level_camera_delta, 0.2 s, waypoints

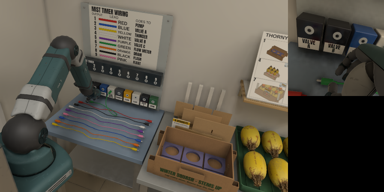R -271 756 1135, -36 89 28, 60 0 80, 9, tips 18 30 106, 18 64 108, 6 44 74. Camera 779, 4 52 85, 100 -9 0

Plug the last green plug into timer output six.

R499502501500500500500t500500500i500500500m500500499
